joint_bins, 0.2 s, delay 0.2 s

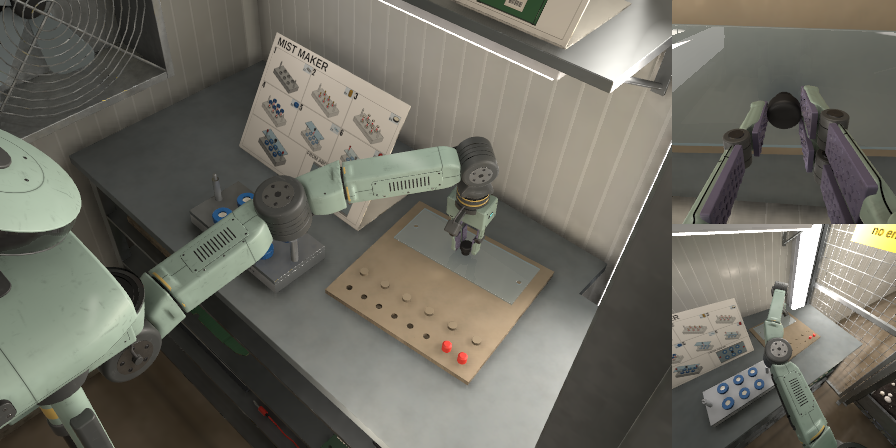R joints -1 104 92 41 86 94 132, 900 -231 49, 14 2 -99, -13 99 0, 26. Torso joints 577. Camera 33 -721 1074, 49 50 -71, 71 -70 0

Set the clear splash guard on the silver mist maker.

130 131 127 124 127 132 130 26 128
